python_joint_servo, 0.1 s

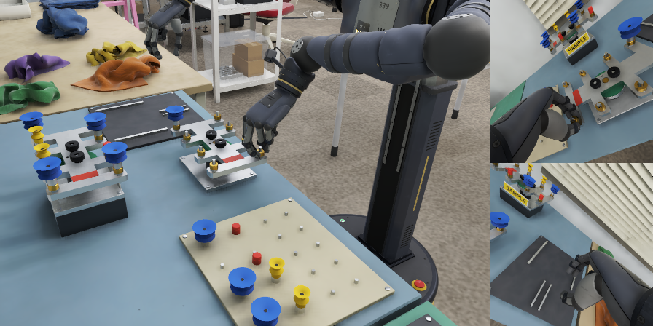R joints 114 74 -112 112 -108 60 -136, 536 -348 183, 0 0 -100, 100 0 0, 37, tips 15 21 124, 24 72 125, 6 73 125, -10 40 66, -21 39 59. L joints 96 35 -109 121 48 -78 100, 499 95 85, 0 -1 -100, -100 -9 0, 11, tips 14 -32 125, 24 -56 125, 7 -60 126, -10 -43 56, -22 -42 51. Torso joints 651. Base. Camera 934 791 547, -42 -74 -52, -87 49 1
right.servo_j([1.995, 1.285, -1.954, 1.961, -1.882, 1.055, -2.368])
right.gripper.move(0.037)
right.move_thumb(0.015, 0.021, 0.124)
right.move_index(0.024, 0.072, 0.125)
right.move_middle(0.006, 0.073, 0.125)
right.move_ring(-0.010, 0.040, 0.066)
right.move_little(-0.021, 0.039, 0.059)
left.servo_j([1.675, 0.605, -1.900, 2.104, 0.846, -1.354, 1.754])
left.gripper.move(0.011)
left.move_thumb(0.014, -0.032, 0.125)
left.move_index(0.024, -0.056, 0.125)
left.move_middle(0.007, -0.060, 0.126)
left.move_ring(-0.010, -0.043, 0.056)
left.move_little(-0.022, -0.042, 0.051)
torso.move(0.651)
base.move(0.000, 0.000, 0.000)

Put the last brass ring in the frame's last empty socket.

right.move_index(0.024, 0.073, 0.125)
right.move_middle(0.006, 0.073, 0.126)
right.move_little(-0.021, 0.040, 0.059)
left.gripper.move(0.016)
left.move_thumb(0.014, -0.029, 0.125)
left.move_index(0.024, -0.059, 0.125)
left.move_middle(0.007, -0.063, 0.126)
left.move_ring(-0.011, -0.043, 0.056)
left.move_little(-0.022, -0.042, 0.050)
